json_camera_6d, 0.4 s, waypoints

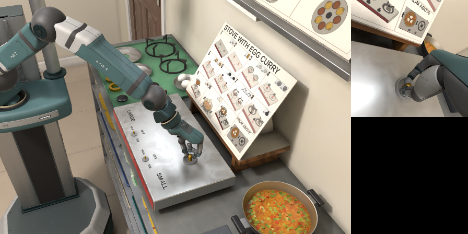R 49 121 1124, 0 78 63, 94 22 -27, 1, tips 13 35 124, 16 57 124, 7 45 70. Base. Camera 887, 0 -77 -63
{"arm": {"position": [0.049, 0.121, 1.124], "rotation": [0.343, -0.592, 0.730, 0.940, 0.216, -0.266], "gripper": 0.001, "thumb": [0.013, 0.035, 0.124], "index": [0.016, 0.057, 0.124], "middle": [0.007, 0.045, 0.070]}, "base": [0.000, 0.000, 0.000]}

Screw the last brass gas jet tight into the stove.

{"arm": {"position": [0.048, 0.123, 1.121], "rotation": [0.339, -0.594, 0.730, 0.941, 0.212, -0.264], "gripper": 0.003, "thumb": [0.006, 0.035, 0.124], "index": [0.025, 0.059, 0.125], "middle": [0.007, 0.045, 0.069]}, "base": [0.000, 0.000, -0.001]}
